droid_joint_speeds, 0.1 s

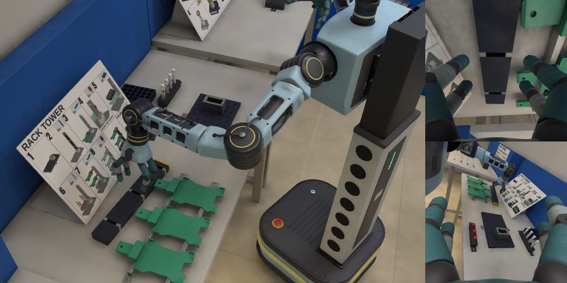R joints 10 14 13 137 -68 96 -147, 300 -90 337, -12 99 -9, 89 15 43, 112, tips 19 -66 131, 19 66 131, -19 66 131, -19 -66 131. L joints -42 70 44 90 61 -91 3, 307 657 78, -8 25 -97, -95 -30 0, 63, tips 19 40 131, 19 -40 131, -19 -40 131, -19 40 131. Torso joints 620. Base. Camera -487 1135 1117, 50 -51 -70, -70 -71 0

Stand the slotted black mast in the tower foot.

[0.00, 0.00, 0.00, 0.00, 0.00, 0.00, 0.00, 0.00, 0.000, 0.000, 0.000, 0.000, 0.000, 0.000, 0.000, 0.000, 0.000, 0.000, 0.000, 0.000, 0.00, 0.00, 0.00, 0.00, 0.00, 0.00, 0.00, 0.43, 0.000, 0.000, 0.000, 0.000, 0.000, 0.000, 0.000, 0.000, 0.000, 0.000, 0.000, 0.000, 0.000, 0.000, 0.000, 0.00]
